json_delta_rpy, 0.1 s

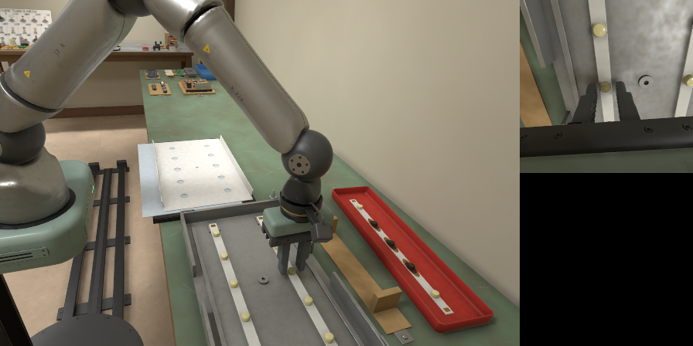R 508 -300 24, 1 0 -100, -100 1 -1, 24. Base. Camera 278 -699 461, 32 82 -48, 94 -33 6

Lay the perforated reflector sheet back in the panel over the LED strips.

{"arm": {"position": {"x": 1.1, "y": 12.3, "z": 9.6}, "rotation": {"roll": 0.2, "pitch": 0.5, "yaw": 0.0}}}
